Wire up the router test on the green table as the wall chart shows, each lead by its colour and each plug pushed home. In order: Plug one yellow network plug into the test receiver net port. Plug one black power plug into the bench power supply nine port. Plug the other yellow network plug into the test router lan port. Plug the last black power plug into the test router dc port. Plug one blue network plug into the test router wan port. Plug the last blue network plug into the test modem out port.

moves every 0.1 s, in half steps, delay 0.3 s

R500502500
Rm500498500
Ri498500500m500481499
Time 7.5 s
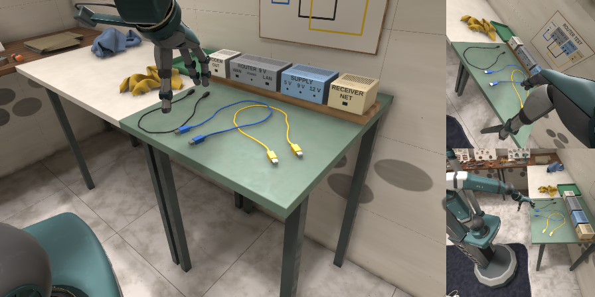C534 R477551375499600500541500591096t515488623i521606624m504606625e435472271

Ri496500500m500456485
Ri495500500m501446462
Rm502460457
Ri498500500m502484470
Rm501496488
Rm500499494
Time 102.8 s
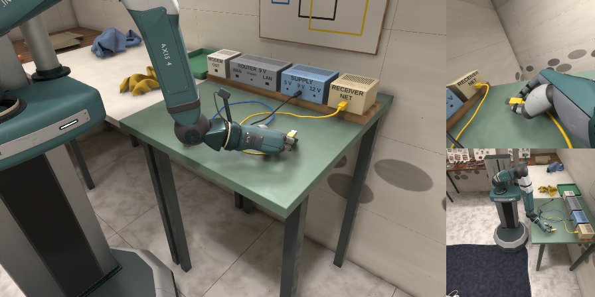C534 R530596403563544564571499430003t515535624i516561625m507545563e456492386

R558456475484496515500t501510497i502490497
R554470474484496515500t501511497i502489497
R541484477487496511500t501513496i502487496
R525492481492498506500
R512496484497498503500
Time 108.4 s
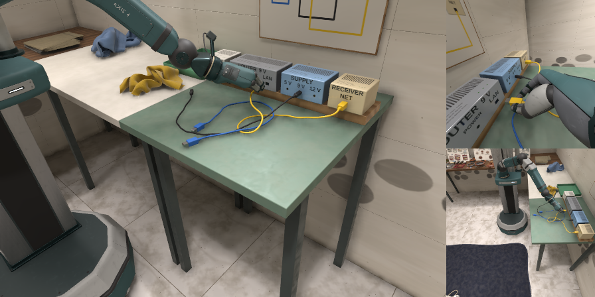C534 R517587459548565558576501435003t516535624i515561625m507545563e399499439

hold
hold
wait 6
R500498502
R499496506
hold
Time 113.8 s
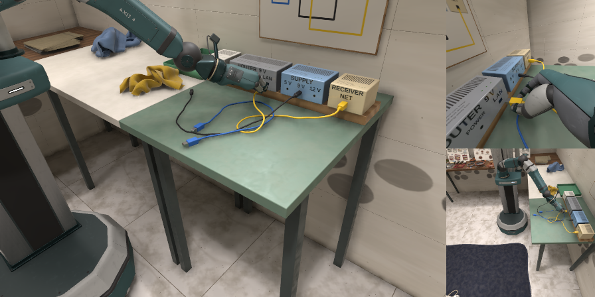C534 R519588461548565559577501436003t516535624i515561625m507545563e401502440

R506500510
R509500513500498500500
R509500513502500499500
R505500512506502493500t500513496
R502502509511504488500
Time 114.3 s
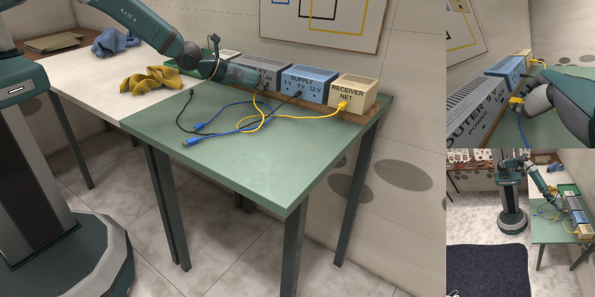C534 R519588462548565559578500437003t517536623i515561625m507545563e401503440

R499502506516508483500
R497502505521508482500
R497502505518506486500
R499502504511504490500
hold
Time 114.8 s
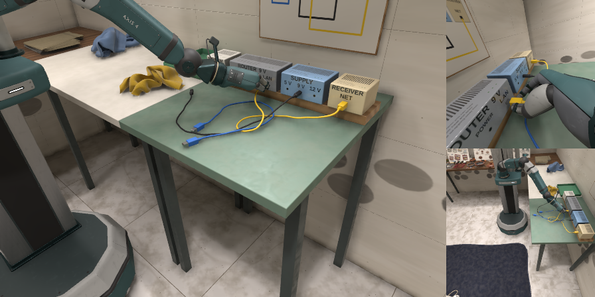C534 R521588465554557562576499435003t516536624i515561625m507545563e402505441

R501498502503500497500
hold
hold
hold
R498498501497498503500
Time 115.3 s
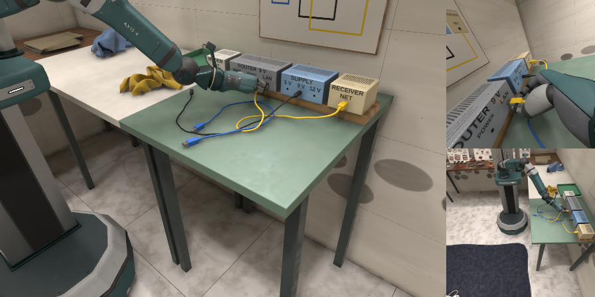C534 R520589465560547565574499432003t515536624i515561625m507545563e402507442

R497498497492498506500
R498496493489498510500
R496496491487496511500
R494496490487496511500
R492498490487496511500
R494498490489496510500
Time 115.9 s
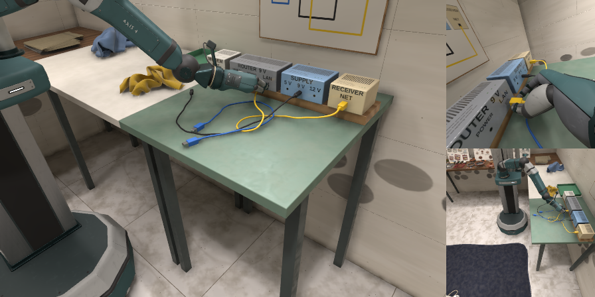C534 R520588464558552563574499433003t516536624i515561625m507545563e402506441

R496498491492496508500
R499498494494498507500
R499498498
R498498500498500501500
hold
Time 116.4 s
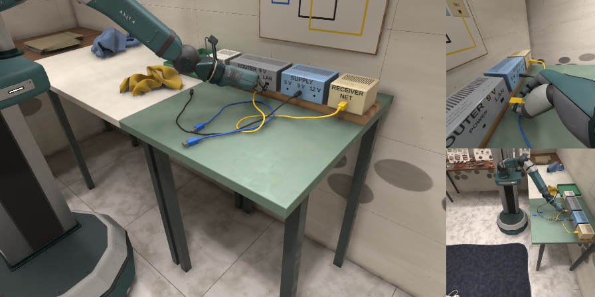C534 R518588462550563559577499436003t516536624i515561625m507545563e401502440

hold
R500500498500500500500
hold
R500500500
hold
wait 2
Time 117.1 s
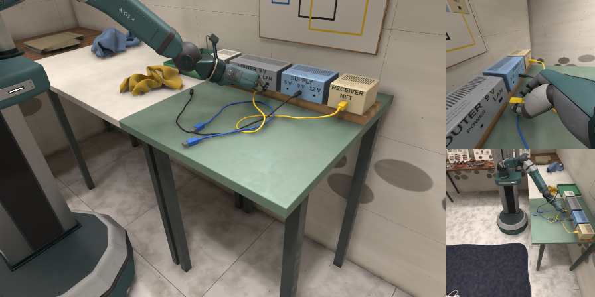C534 R518588461548565559577500437003t516536624i515561625m507545563e400502440

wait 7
R503500503500500498500
R506500508501500496500
R507500512501498494500
R509500513501498494500
R508502510506500493500
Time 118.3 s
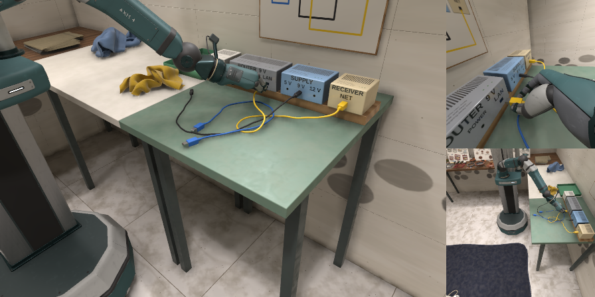C534 R519588462549564559577499437003t516536624i515561625m507545563e401502440

R504502507510504492500
R501502506515506487500
R497502505518506484500
R497502503516506485500
R499502504511504490500
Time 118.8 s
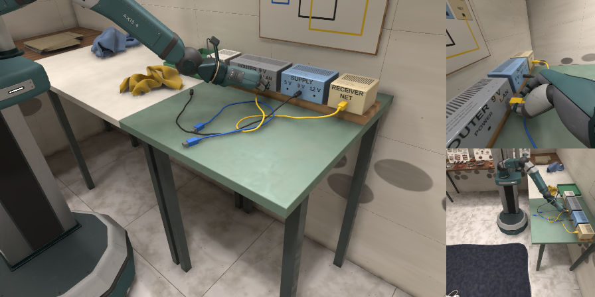C534 R521588465554558561576497436003t515536624i515561625m507545563e402505441

hold
hold
R501498504500500498500
hold
hold
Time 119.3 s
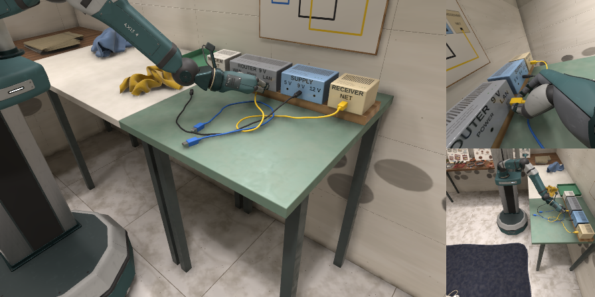C534 R520589465560547564574497433003t515536624i515561625m507545563e402508442

Rt503515494i503483494
Rt504524490i505474489
R502496507t504526488i505472487
R502496511500498500500t505526488
R504496515
R506496518
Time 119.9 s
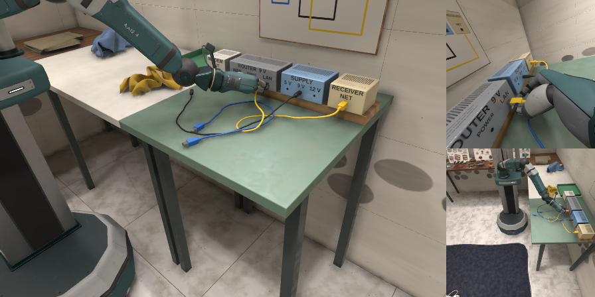C534 R521589465561547565574497433002t515536623i515561625m507545563e402508442

R505498520
R507498520500498498500
R509498523
R509498523
R509498523500498500500t503524489i504470486
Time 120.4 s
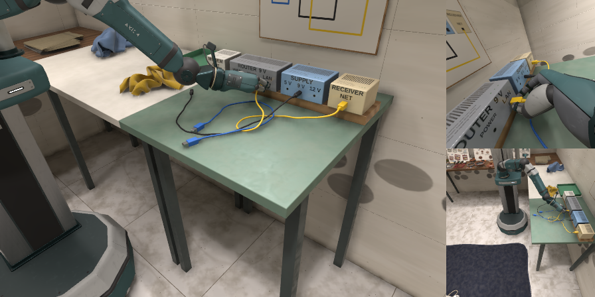C534 R521588466560547565574497433001t516538623i517562626m507545563e402508442

R509498523
hold
hold
hold
R511500523499496498500
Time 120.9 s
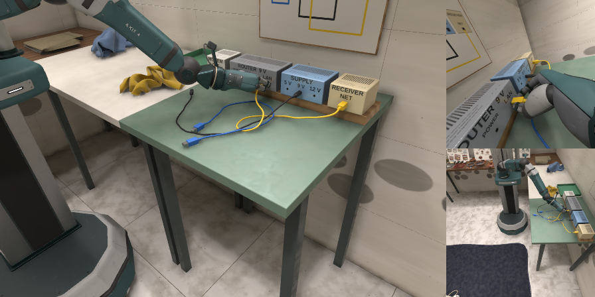C534 R522588467560546565575498433000t514539622i516563626m507545563e403509443

hold
R511500523
hold
hold
R508500518
hold
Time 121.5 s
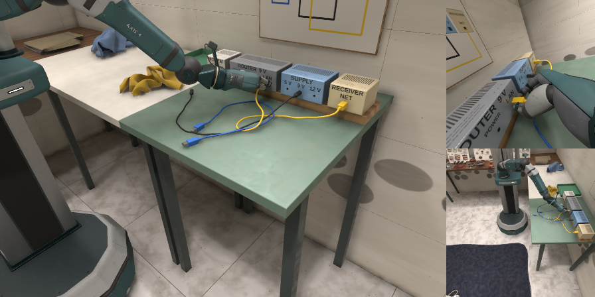C534 R522588468560547565575497434000t513539622i517563626m507545563e403510443

hold
R505500520
hold
R501500513500498500500
R496500507500500500500
R495500503
R492498500
hold
R494498501
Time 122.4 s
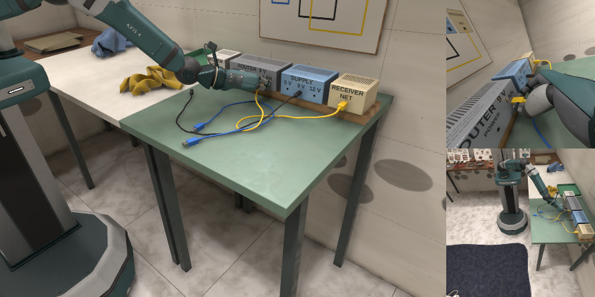C534 R522588468560546565575497434000t514539622i517563626m507545563e403509443

R494498501500500500500
hold
R494498501
hold
Rt502519493i502477491
Rt500506498i500492498
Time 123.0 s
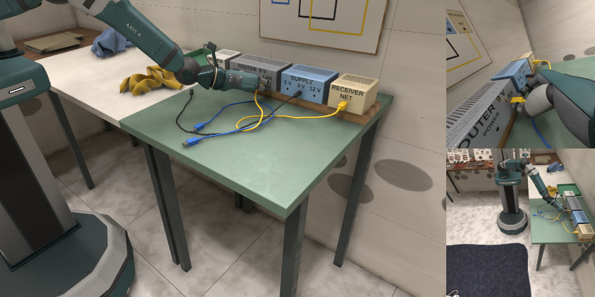C534 R522588467560546565575497433001t515538623i517562626m507545563e402509443

Rt500499500i500501500
R496498501t500497500i500503500
R494498501t500495500i501504500
R489498493t500489500i499507499m500499505
R483496484500502500500t500491501m500498507
R478492474t500493501i498502499m500498507
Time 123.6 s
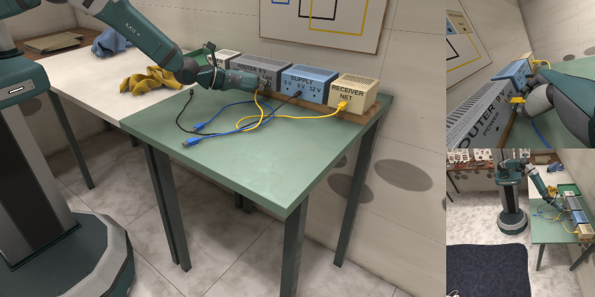C534 R521588467560546565575497433005t515535623i517566626m507545563e402508443

R471486468500504500500i499499500m499500506
R466476463500504500500i499498500m499500504
R466464461500504500500
R471458466500504500500m500500502
R477460476
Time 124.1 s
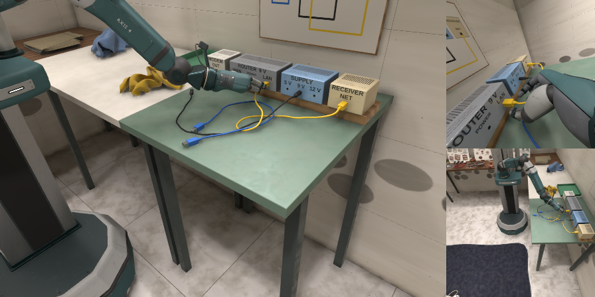C534 R515586461562546564573497431017t515525624i515571625m506543572e401503441

R483470484500502500500
R490482489
R497492495
hold
hold
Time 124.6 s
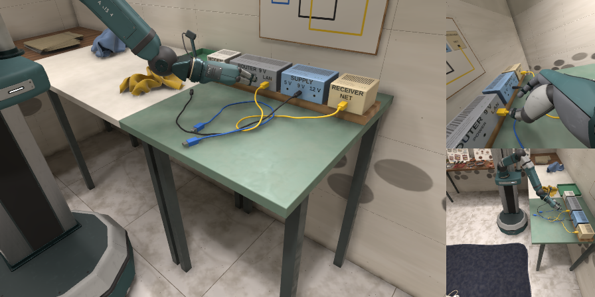C534 R509577454564546561570497429017t515525624i515570625m506543574e396491437

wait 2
R475498517490494506500t501503500i501497500
R450496535480486514500t502516496i502485496m500500498
R428492552473480518500t500504499i500496499m500501500
R415494562468474521500t501515496i501486496m500500498
R409494569464468522500t500494502i499505502m500500501
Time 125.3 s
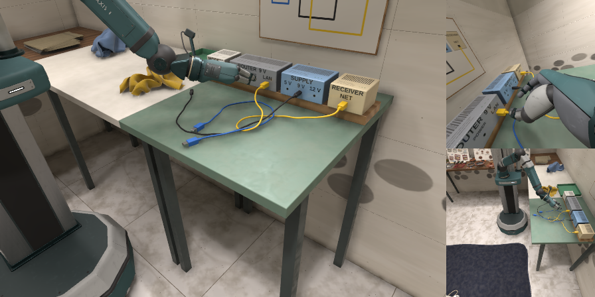C534 R507577455562549561572496430016t515525624i515569625m506543574e394489438

R406494572464464522500t500504499i500496499m500500499
R406496574464464522500t499491503i499508503m500500502
R406500574464460522500m500500501
R411514571466460521500
R418532565471462518500
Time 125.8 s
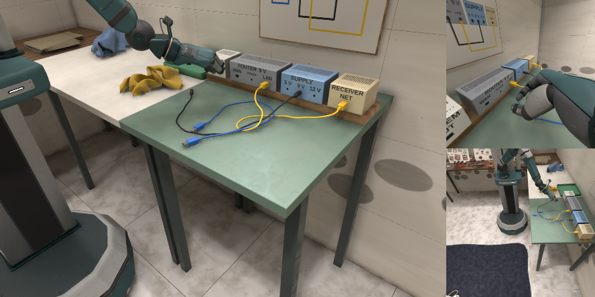C534 R488576468541572556585493448002t516535623i516560624m506543573e383474443

R441550549480472514500t500499500
R463558534487482509500
R481548520495490505500
R489528512498494501500
R493512504
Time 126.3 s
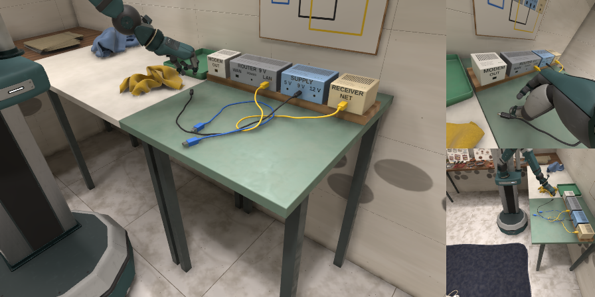C534 R464581484511591541598498480011t515528625i515565626m506543574e375469449

hold
hold
hold
hold
R513518497500502500500
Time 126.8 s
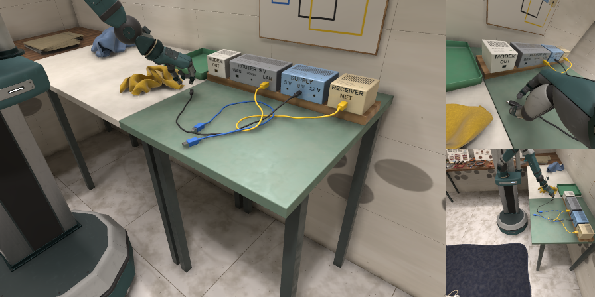C534 R460590488505593537599500487011t515528625i515565626m506543574e378472452

R524536495
R521540497
R511532498
R502520499
R500512498
hold
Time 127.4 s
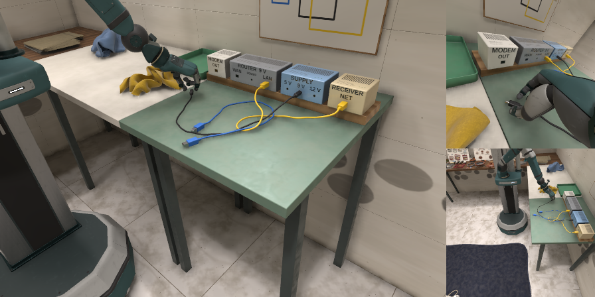C534 R464595487505593537599500486011t515528625i515565626m506543574e382476452

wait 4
R499500498t500506500i500494500
R499498498
R500498498t500506500i501493500
Rt500505500i501493500
Rt500505500i501493500
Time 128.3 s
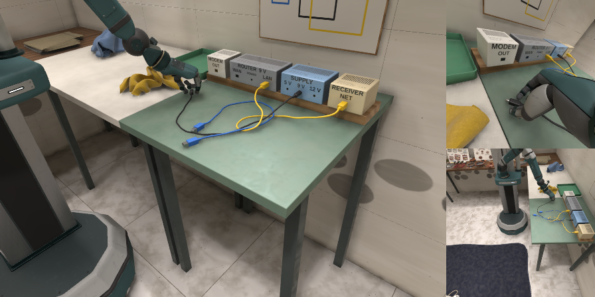C534 R464598487506593537599500486011t515528625i515565626m506543574e384478453

Rt500504498i500495498
Rt500508497i501492496m500500498
Rt501512496i502489495m500500497
Rm500500497
Rm500500497
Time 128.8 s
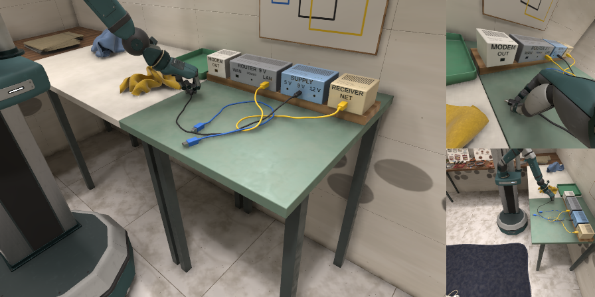C534 R464598487506593537599500486002t515534625i516557627m506543574e384478453

Rm500500497
Rm500500497
R500500500502502500500
R499500498513512499500m500500497
R497502497524524495500
R495506495538532489500m500500497
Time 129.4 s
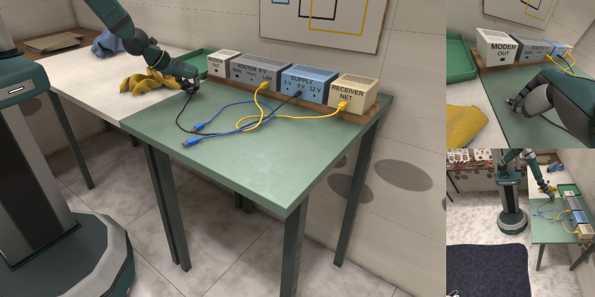C534 R464598487506593537599500486001t515535625i516557626m506544569e384478453

R494510492547538485500
R492510492554536480500m500501497
R491512494555532476500
R493512496549524475500
R495510497540516479500
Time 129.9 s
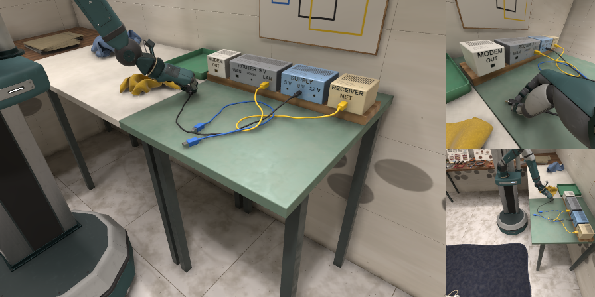C534 R464598487522580556594499465001t515535624i516557626m506544565e385480453

R497508497527510484500
R499506498517506490500
hold
hold
hold
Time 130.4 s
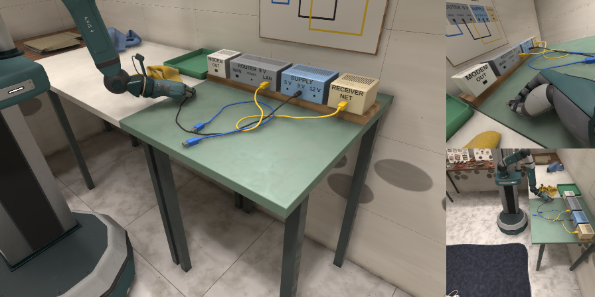C534 R463599487546549574585500448001t515535624i516557626m506545563e392491455

hold
hold
hold
hold
hold
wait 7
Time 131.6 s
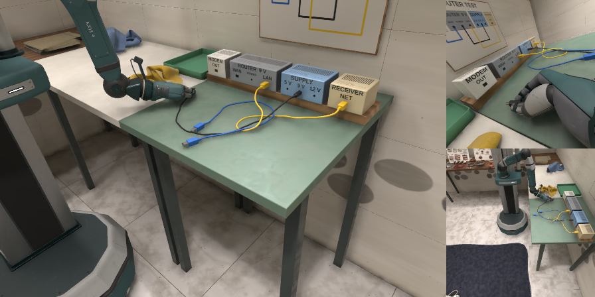C534 R463599486548544576584500446001t516535624i516557626m506545563e393493455

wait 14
R505488497
R510472494t502514495i502487495
R517454490500502500500
R523444481500504502500
R545446466494508509500t502514495i502486495
R568454451489510518500
R582460442489512522500
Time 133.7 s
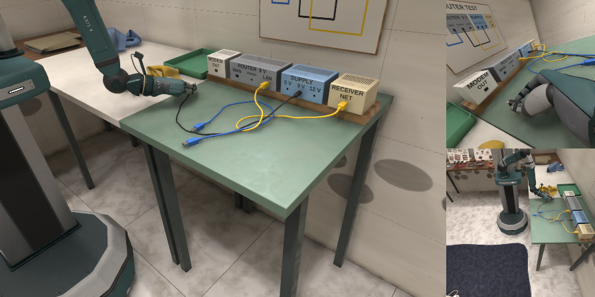C534 R465594485549544575584500445000t516535624i516557626m506545563e391489453

R585464436488512524500
R588470435488510524500
R588474441488508524500
R581492464491504518500
R571512488495502511500
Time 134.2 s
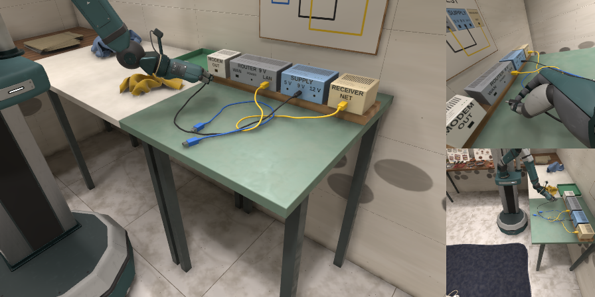C534 R482583473548556567578508438000t516536624i516557626m506545563e387479445

R556528507499500506500
R545532519500498502500
R534528523
R526522519499498498500
R518516512499498498500
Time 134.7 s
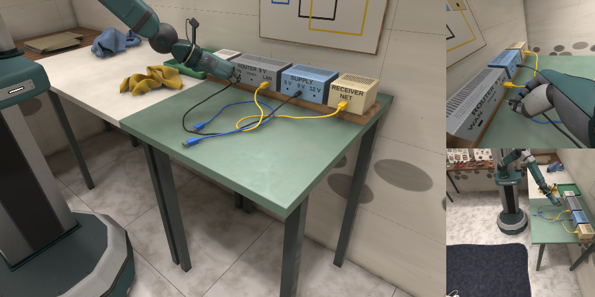C534 R501583467541567562574515435000t516536624i516557626m506545563e392486442

R511510507
R503504503500500500500
hold
hold
hold
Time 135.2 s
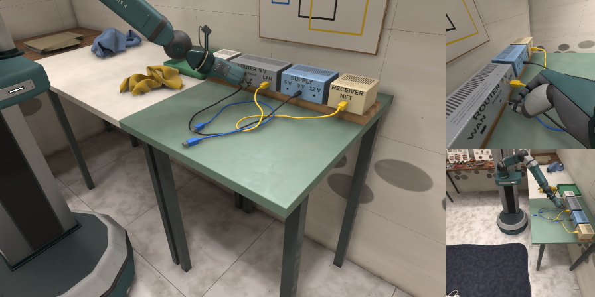C534 R508588471540567563576515437000t516536624i516557626m506545563e397494444

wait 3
R505498503495496505500
R510496509490492508500
R511496513488490507500
R509496513492492506500t500513495
R508498508503502503500
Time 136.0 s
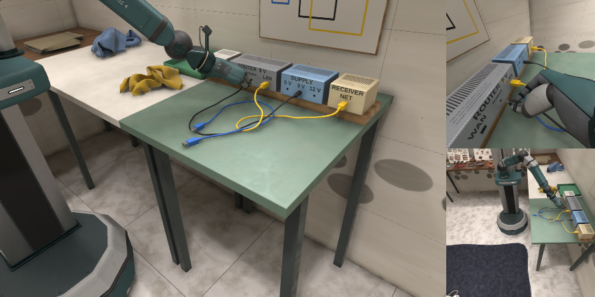C534 R508588471538568563576515437000t516536624i516557626m506545563e397495444

R505500505515512499500
R499502504527522498500
R495502503536528496500
R493502502540532495500
R493504502542530496500
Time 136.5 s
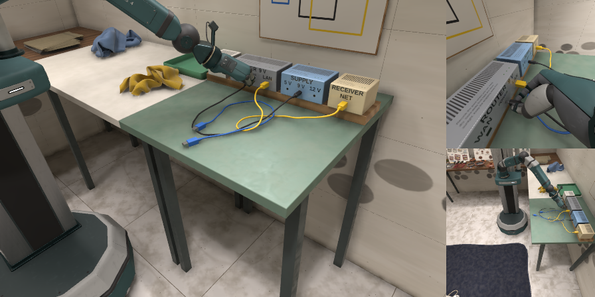C534 R511588474534570563576518438000t515536624i516557626m506545563e398497445

R495502505538526497500
R497502503530520497500t504513496
R500500502521514499500
R500502502513508499500
R500500502
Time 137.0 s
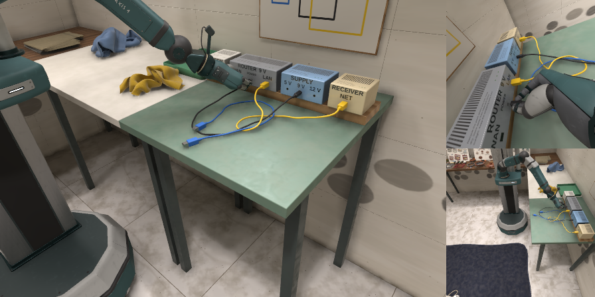C534 R510588475554546571560538430000t513537623i516556625m506545563e397497446

hold
hold
hold
hold
Rt503519493i504480491
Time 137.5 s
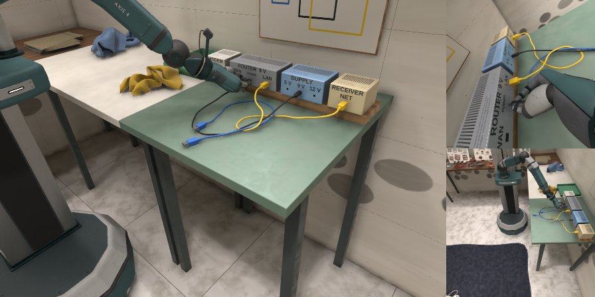C534 R509588475559538571556545430000t514536624i516557626m506545563e398497446

Rt503521492i504478490
R501498502
R503498505t504521492
R504498507
R506498510
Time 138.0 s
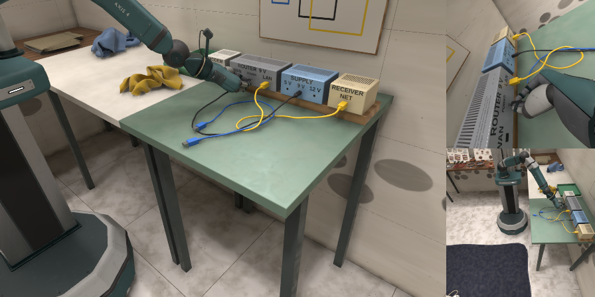C534 R510588475559538571556545430000t513536624i516557625m506545563e398497446

R505498512
R505498512
R507498512500498498500
R507500514
R507500514
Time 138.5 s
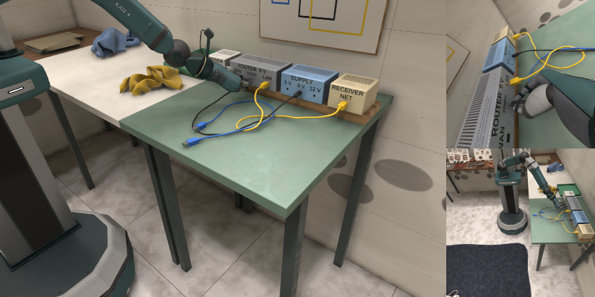C534 R510588475559538571556545430000t511537623i518556625m506545563e398498446

R509498514500498500500
R508498516
R510500519
hold
R510500519
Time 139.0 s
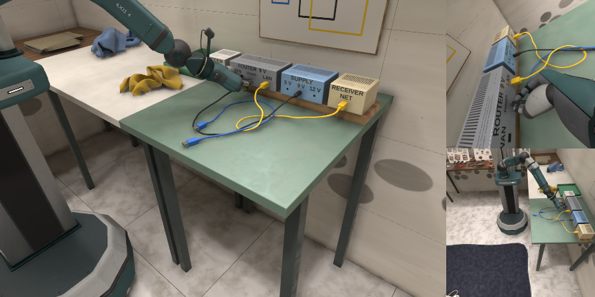C534 R511588476559538572556545430000t510537623i518556625m506545563e398498447

hold
hold
hold
hold
hold
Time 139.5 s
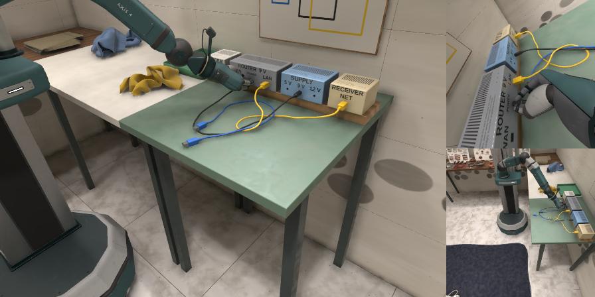C534 R511588477558538572556546431000t509538623i518556625m506545563e398499447

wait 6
R504500509t507517494i501480492
R503500505t507514496i501483494
R503498503t507511497i497487495
R502502500500500500500t507509498i494493497
R498506500t507507499
R498506500t507507498i500490496
